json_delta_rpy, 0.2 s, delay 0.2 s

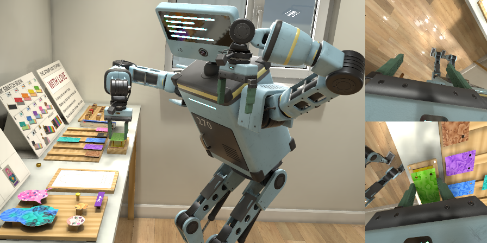R 414 -250 863, 0 0 -100, 85 -52 0, 53. L 327 338 1135, 0 0 -100, 0 -100 0, 110. Base. Camera 1059 1113 1378, -56 -78 -28, -82 56 7

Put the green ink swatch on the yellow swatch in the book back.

{"right": {"position": {"x": -0.5, "y": 0.4, "z": -2.2}, "rotation": {"roll": 0.0, "pitch": 0.0, "yaw": -0.2}, "grip": 0.44}}
